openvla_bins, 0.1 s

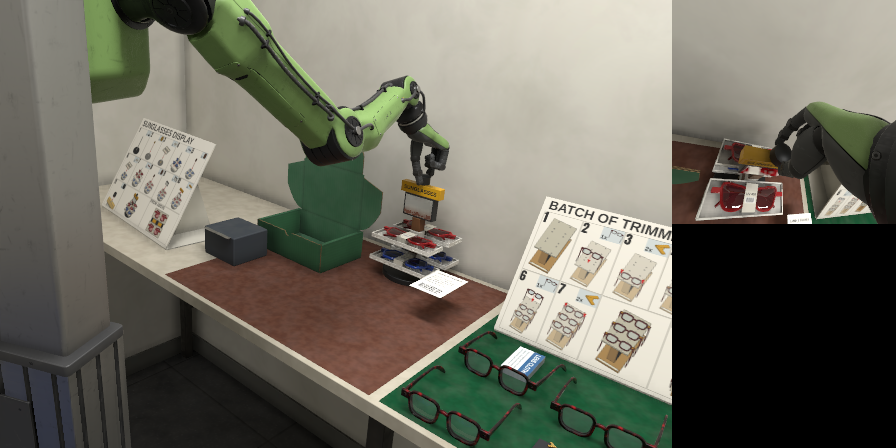R 208 -110 1302, -6 93 35, 89 -10 44, 11, tips 5 28 125, 25 63 126, 6 45 69, -10 42 62. Base. Camera 578, 7 -94 -34

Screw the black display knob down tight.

128 128 128 128 128 128 0 129 128 128 126 128 128 128 128 128 128 128 128 128 128 128
